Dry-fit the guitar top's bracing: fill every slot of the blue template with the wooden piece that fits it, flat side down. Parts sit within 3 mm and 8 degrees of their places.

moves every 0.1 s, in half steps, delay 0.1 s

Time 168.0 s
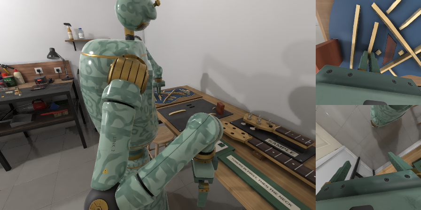C525 R526605329500600500507500600110e466580302 L496616563500600500597500523007e456503550

L500510497
L500512500
L500512500
L500510500
L500506500
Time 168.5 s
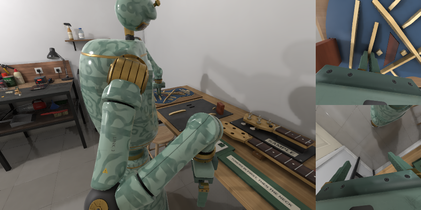C525 R526605329500600500507500600110e466580302 L496619563500600500597500523007e457505551

hold
hold
L500502500500500500510
L500502500500500500506
hold
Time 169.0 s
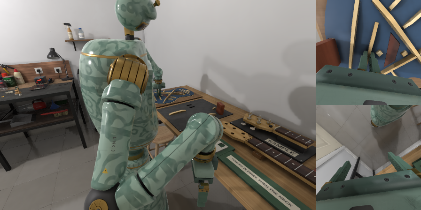C525 R526605328500600500507500600110e466580302 L496620563500600500597500523017e457505551

hold
L499488498
L499468498
L504448492500504500500
L512434473500508500500
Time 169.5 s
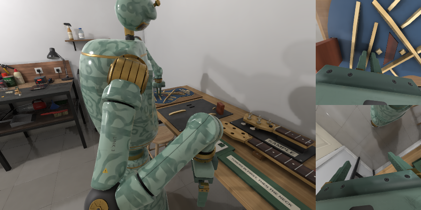C525 R526605329500600500507500600110e466580302 L496616563500600500597500523013e456503550

L520438448500516500500
L530456422498526501500
L538476406498532501500
L541492401497532500500
L539502408499530498500
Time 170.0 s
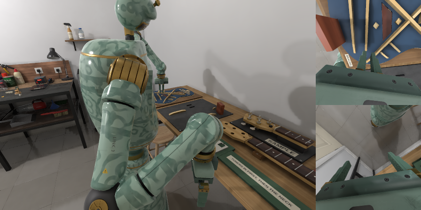C525 R526605328500600500507500600110e466580302 L503604545500600501600500503013e456494547

L531510424499526498500
L520512448500516500500
L508506475500508500500
hold
L500500500
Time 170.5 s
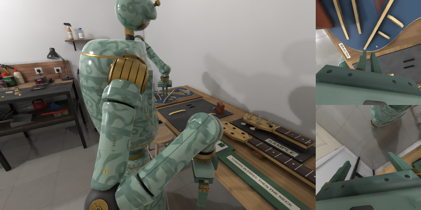C525 R526605329500600500507500600110e466580302 L509606531500600501599500487013e460502550

hold
B499501497
B495505488
B489511475
B484516462
B479521450
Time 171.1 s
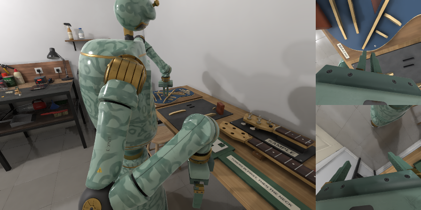C525 R521606328500600500511500599110e460580304 L511606531500600500599500483013e462502552

B475526440
B472530432
B470533427
B469534424
B469534423
